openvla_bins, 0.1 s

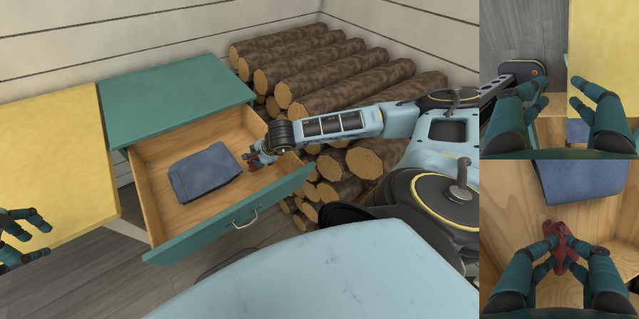R 73 -7 652, -15 24 96, -38 -91 16, 3, tips 19 -6 132, 19 13 133, -19 11 131, -19 -10 131. L -417 171 346, 0 57 82, -47 -73 50, 32, tips 18 25 131, 19 -24 131, -19 -24 131, -19 24 131. Base. Head -28 55. Camera 1242, 0 -57 -82

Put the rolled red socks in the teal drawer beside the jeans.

130 131 128 128 128 128 0 128 128 128 128 128 128 128 128 128 128 128 128 128 128 128 128 128 128 75 128 128 128 128 128 128 128 128 128 128 128 128 128 128 128 128 128
